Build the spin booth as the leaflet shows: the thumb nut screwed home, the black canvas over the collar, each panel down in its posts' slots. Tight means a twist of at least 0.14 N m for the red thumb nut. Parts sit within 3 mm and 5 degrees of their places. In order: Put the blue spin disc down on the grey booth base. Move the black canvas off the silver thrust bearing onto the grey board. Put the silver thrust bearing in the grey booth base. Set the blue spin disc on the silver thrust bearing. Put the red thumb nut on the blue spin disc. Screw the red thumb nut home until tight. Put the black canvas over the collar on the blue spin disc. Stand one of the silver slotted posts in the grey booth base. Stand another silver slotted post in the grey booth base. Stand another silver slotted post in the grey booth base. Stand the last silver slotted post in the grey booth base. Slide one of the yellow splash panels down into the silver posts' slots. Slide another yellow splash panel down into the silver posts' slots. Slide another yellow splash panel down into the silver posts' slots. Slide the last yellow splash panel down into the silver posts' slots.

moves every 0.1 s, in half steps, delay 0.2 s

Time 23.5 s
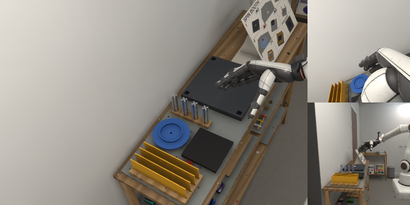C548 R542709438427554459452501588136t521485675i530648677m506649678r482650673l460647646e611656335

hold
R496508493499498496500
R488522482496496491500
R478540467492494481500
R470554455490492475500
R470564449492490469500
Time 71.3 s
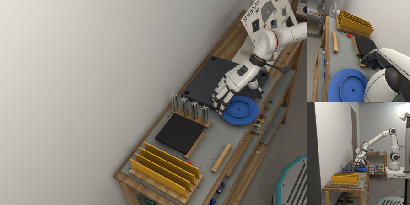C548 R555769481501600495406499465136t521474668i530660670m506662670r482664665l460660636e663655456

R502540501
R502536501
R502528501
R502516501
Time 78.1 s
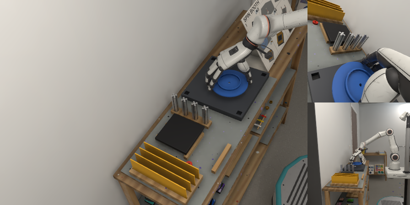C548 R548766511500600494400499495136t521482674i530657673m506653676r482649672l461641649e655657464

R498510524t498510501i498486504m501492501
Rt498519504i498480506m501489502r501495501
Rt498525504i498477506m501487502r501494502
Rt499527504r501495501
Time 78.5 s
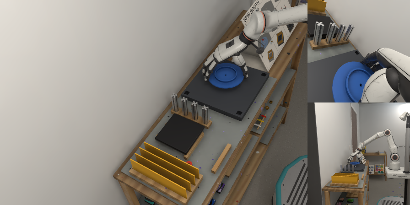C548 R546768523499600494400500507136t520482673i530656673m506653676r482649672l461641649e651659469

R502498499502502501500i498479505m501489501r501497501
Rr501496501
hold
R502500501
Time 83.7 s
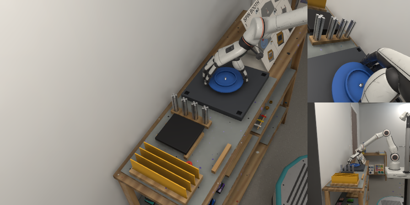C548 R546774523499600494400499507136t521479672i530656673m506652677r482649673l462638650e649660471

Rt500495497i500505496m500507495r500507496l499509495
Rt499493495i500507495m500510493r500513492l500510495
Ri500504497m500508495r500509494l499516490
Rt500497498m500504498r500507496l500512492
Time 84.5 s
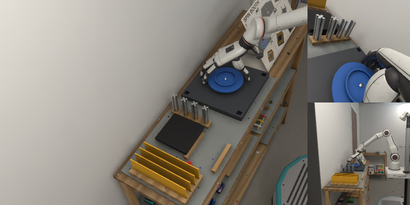C548 R546774522499600494400499507136t521471667i530662668m506664669r482664664l461658638e649660470

R502452501
R502470499
hold
hold
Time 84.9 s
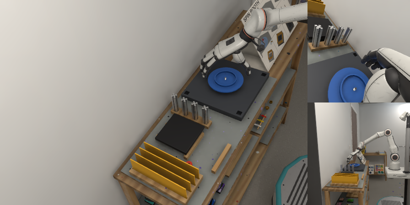C548 R546763523498600494400499507136t521471667i530662668m506664669r482664664l461659638e653658468

hold
hold
Rt500501501i498498502m500490502r500498500
Rt500505504i495494505m500453499r500468504l500490506
Rt500510507i493489507m501419474r501417486l503448514
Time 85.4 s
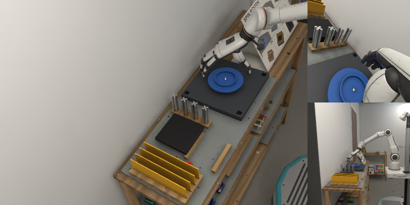C548 R546763523499600494400499507136t521470667i530662668m506663669r482664664l461659638e653658467

Rt503514507i494488506m502418448r503402447l508407487
Rt500510505m503449440r503435432l509413443
Rt499505502m502481462r502477448l505457437
R500498500r501497479l502492461
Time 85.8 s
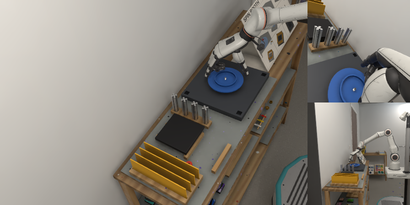C548 R546763523499600494400499507108t523482674i523651675m507572631r484566631l466578641e653658467

Rr501499494l501500492
Rr501500497l501500497
Rl500500497
Rl500500497
Rl500500498
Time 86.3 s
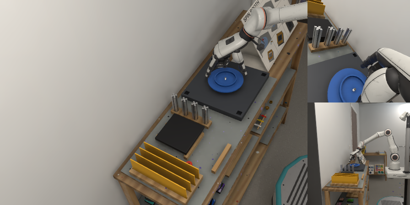C548 R546763523499600494400499507099t521485675i522649676m509562606r486557596l470555588e653658467

hold
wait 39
R502476499t500502501i499491502
R500452492500502500500t500507501i499485502
R486442465502506501500t500512501i499483501
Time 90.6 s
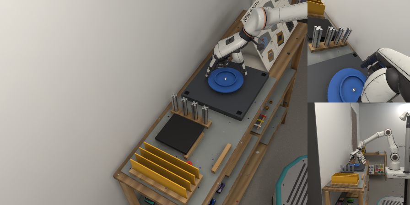C548 R546763523499600494400499507099t521485675i522649676m509562606r486557594l469555585e653658467

R473452435502510499500t500513501i500487500
R463470412504514499500i500488500
R457488402504514499500i500487500
R456498400504514499500t500503498i500487500
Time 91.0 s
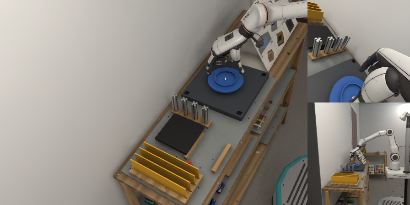C548 R543753516499600495401499511078t521496678i521630678m509562606r486557594l469555585e657657462

R456498400504516499500t500508499i500488493
R457498396504516499500t500510500i501488486
R455498395504516499500t500512500i502488480
R456498400502516499500t500512500i502490486
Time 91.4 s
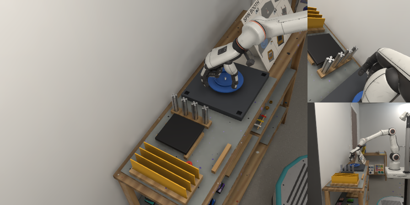C548 R533752495500600499403500523062t521504677i521612676m509562606r486557594l469555585e659656457

R456498400502516499500t500510498i502491493
R457498402504514499500t500510493i500497499
R456500400504514499500t501511486i501497500
R454500397504516499500t501511480i500498500
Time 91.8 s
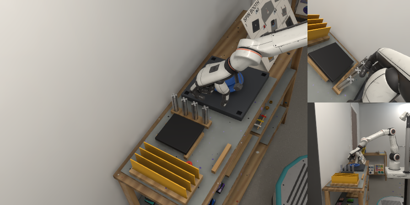C548 R523752472502600502406501535040t521518676i524598657m509562606r486557594l469555585e654657453

R456498400504516499500t501510485
R458498400504514499500t502508492
R457500402502514499500t500501503i501495498m500500499r499500499l501500499
R455504402502516499500t499495502i500499500m500500499r499500500l501500500
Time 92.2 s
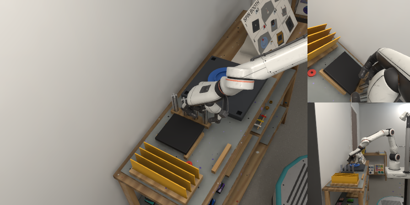C548 R512752450504600506411500546024t523533656i524595657m509562606r486557594l469555585e642660448

R457514404504514499500t500499499i500501500m500500501
R468544425504510499500m500500501
R481576454502506499500t501503498i500501500
R491592479t501504499
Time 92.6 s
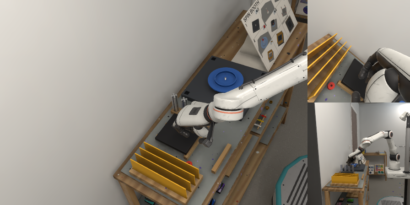C548 R502753429506599509417499556023t523533657i524593656m509562605r486557594l470555584e627668438

R498588493498500501500
R503564503
R505542503t500501500
R503518503
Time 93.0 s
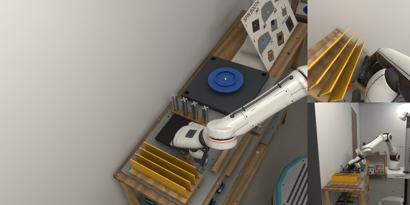C548 R499771422507599510419500559019t524538655i524595656m509562606r486557594l470555585e618675433

R502506501
R502498501
hold
hold
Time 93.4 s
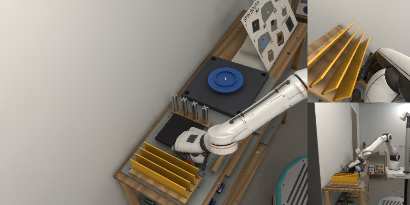C548 R499777422506599510419499559018t524539655i524595656m509562606r486557594l470555585e617676432

hold
R503496503
hold
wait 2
R494512509
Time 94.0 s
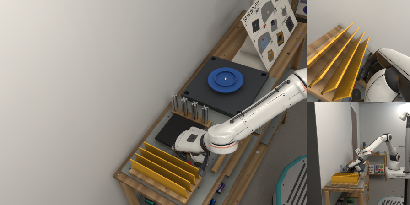C548 R500777423506599510419499559018t524539655i524595656m509562606r486557594l470555585e618676433

R488528515499498502500
R487536517
R491534512
R496530507
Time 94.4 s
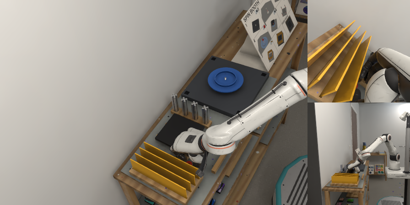C548 R498781424506599510419499558018t524539655i524595656m509562606r486557594l470555585e616677433

R499524502
R504516501
R506512502500500500500
hold
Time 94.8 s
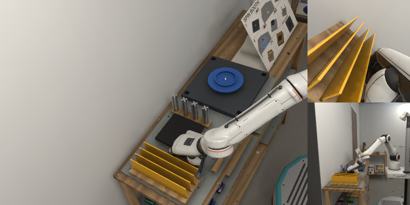C548 R496787425505599510418498558018t524539655i524595656m509562606r486557594l470555585e613679433

hold
Rt500504500i500496501
R505500503
Rt500504500i500495500
Rt500503500i500495500
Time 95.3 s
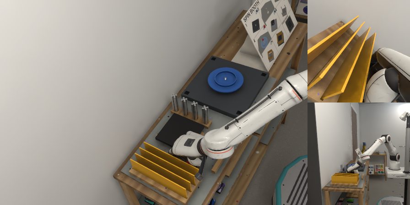C548 R496787425505599510418498558017t524539655i524594656m509562606r486557594l470555585e613679433

Ri501495500
Rt500502500i501495500
R504502499t500498499i500499499
R504502499t500501499i500497499m500500497r500501497l500500498
